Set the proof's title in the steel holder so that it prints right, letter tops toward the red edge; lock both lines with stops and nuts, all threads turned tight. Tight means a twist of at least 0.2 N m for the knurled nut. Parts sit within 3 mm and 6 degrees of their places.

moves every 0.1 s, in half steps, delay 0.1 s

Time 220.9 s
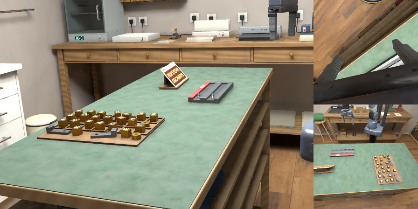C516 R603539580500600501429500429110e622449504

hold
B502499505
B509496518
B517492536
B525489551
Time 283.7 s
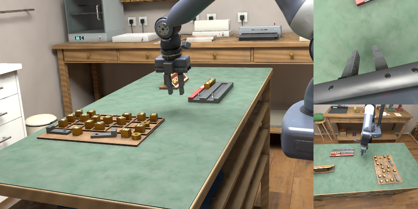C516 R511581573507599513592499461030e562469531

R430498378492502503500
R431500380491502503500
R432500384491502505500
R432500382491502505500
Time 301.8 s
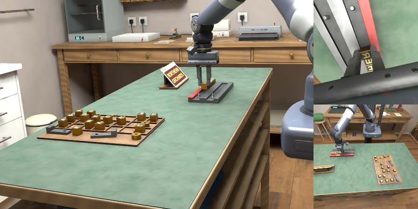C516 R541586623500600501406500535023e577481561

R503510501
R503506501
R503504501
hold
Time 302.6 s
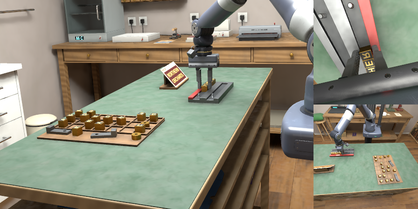C516 R542588623500600500406500535033e577483563

hold
R501492497
R502478499
R497468497
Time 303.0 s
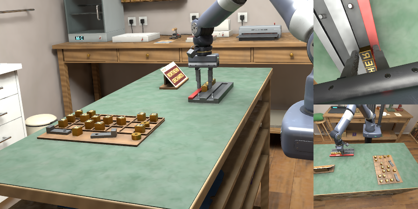C516 R542587623500600500406500535033e577482562

R489464493498504501497
R468472479494512502500
R434486461493520504500
R403496447489528506500
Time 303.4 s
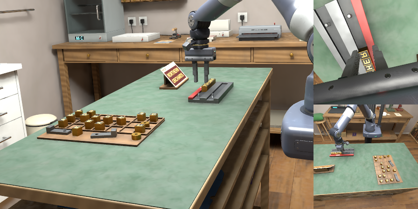C516 R536581620499600498409500541030e576480560

R386498438487534506500
R380500434488536508500
R378500430487536511500
R375498431487536513500
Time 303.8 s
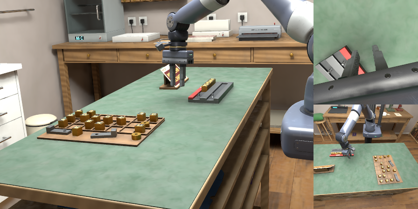C516 R508581605491599489424500565030e564485555

R375498433489536512500
R375498433489536512500
R376498435490536514500
R379496438493536515500
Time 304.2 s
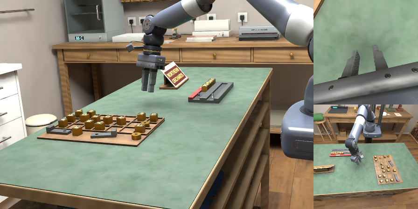C516 R484581592480597485441500581030e555490551

R377496437493538515500
R372498436493538517500
R375498439495536516500
R378498441497536516500
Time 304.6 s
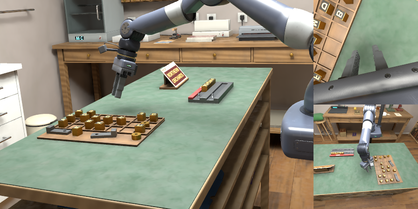C516 R456581578466593487466500594030e545497544

R386498446497534516500
R404502455499528515500
R429506467499520511500
R454508478501514508500
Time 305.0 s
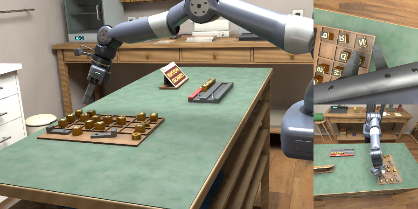C516 R433581567455589494488500599030e535508536

R478508491499508504500
R493502498
R501500502
hold
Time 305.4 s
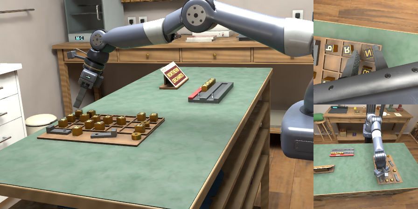C516 R428583565452588496493500600030e532514534

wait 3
R503498503
hold
R504498501
hold
